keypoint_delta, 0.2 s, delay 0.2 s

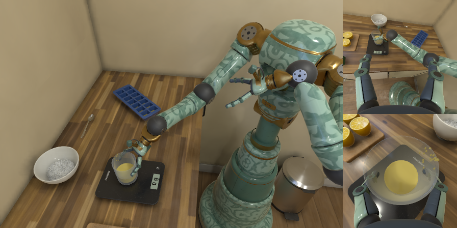R -152 670 464, -60 64 -49, -64 -1 77, 69, tips 0 -38 97, 0 41 97. L 163 394 512, -80 53 29, 25 -14 96, 83, tips 0 50 96, 0 -49 97. Camera 757, 0 68 73, 100 0 0

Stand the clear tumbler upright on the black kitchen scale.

R499507499492499510511500488t500537493i500444477 L500500500500500501500500501
